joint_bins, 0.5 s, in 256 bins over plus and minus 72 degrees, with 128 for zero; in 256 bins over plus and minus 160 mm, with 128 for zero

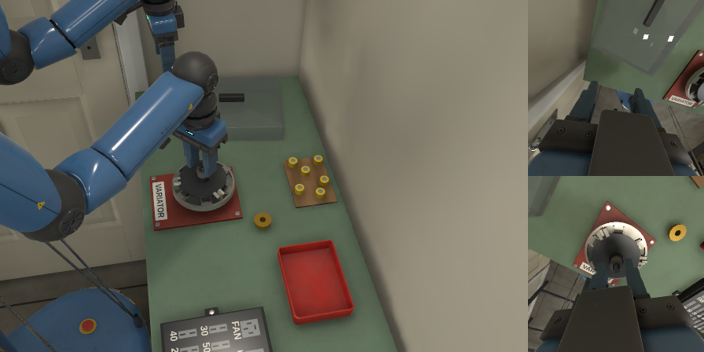R joints -37 15 84 0 -99 0, 435 56 106, 0 0 -100, 61 -79 0, 32. L joints 18 4 109 0 -112 -18, 430 330 162, 0 0 -100, 0 -100 0, 60. Torso joints 845. Base. Camera 295 -640 908, 24 60 -76, 94 -33 3

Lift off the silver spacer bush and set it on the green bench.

128 128 124 128 133 128 0 128 128 128 128 128 128 163 128 128 128 128
